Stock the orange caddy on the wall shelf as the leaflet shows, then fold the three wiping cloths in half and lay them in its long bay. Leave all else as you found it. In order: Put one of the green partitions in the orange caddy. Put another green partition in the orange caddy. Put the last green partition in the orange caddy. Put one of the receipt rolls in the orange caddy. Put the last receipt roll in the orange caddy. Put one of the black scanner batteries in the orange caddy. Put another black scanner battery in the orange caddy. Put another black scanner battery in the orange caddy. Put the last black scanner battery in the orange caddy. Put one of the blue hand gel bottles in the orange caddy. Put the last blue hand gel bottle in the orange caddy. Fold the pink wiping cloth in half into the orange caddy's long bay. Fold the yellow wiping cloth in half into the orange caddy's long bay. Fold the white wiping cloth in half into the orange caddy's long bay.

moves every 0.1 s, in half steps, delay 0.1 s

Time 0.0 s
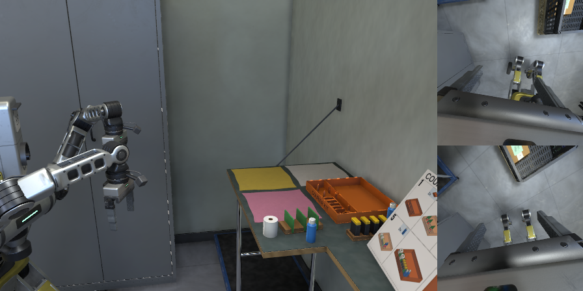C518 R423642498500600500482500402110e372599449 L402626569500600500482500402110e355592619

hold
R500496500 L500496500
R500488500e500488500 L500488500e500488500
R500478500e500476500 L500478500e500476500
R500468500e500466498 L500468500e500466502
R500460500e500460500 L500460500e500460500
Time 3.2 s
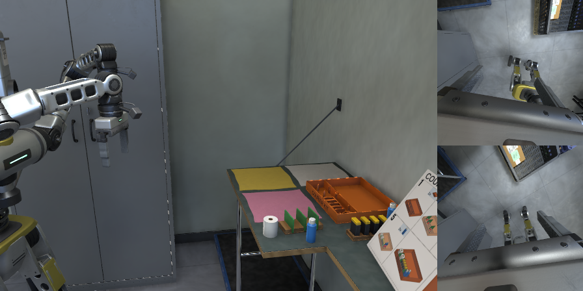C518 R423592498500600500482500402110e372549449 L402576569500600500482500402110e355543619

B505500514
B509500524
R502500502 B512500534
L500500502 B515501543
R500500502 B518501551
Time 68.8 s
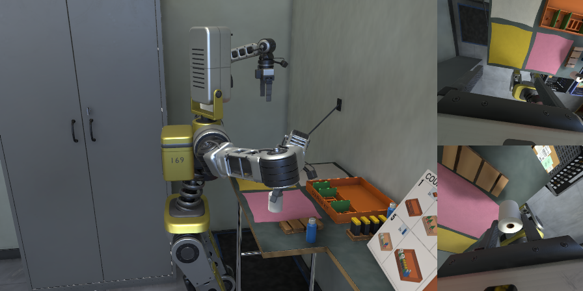C518 R546638529473595514453500412047e537582453 L548576639500600500510500400110e489542674

R554500573500528498500e554476557
R554500573502528498500e550486560
R556500573502528500500e546490558
R556500571502526500500e542490561
R556500571500526500500e539488563
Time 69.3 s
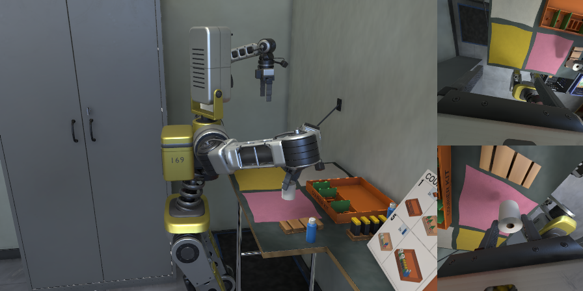C518 R561638549477595521433500426047e552576469 L548576639500600500510500400110e489542674

R556500573500528498500
R556500573502528498500
R556498571502526498500
R556498571500526500500
R556500573500528500500
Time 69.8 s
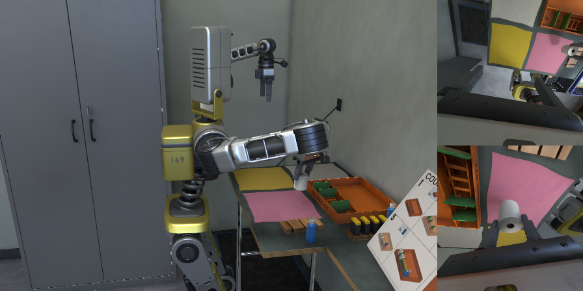C518 R576638569483595526416500445047e561574487 L548576639500600500510500400110e489542674

R556500573502528498500
R556498571502526498500e514500573
R556498571500526500500e508500576
R556500571500528500500
R556504571500528498500
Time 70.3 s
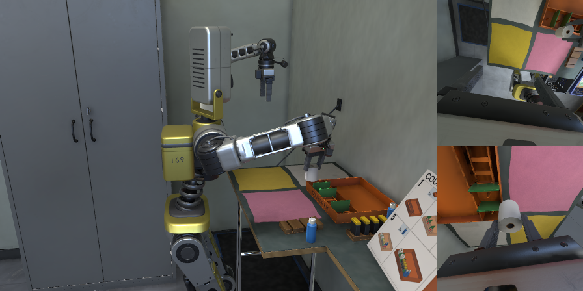C518 R591638589489595529405499468047e566575508 L548576639500600500510500400110e489542674

R551508566500524498500
R536526546502516498500
R519544522502510498500
R509544505
R502534500500500500500
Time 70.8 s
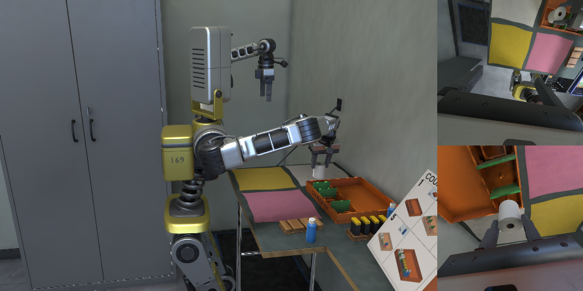C518 R602643603496595531401500486047e567581525 L548576639500600500510500400110e489542674

R500518500
hold
hold
R500500498
R500504498
R500508498
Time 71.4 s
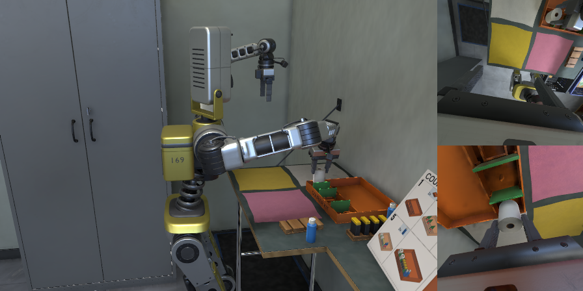C518 R602648603496595531401500486047e567583525 L548576639500600500510500400110e489542674

R500510498
R500510498
R500510498
R500510500
R500510500
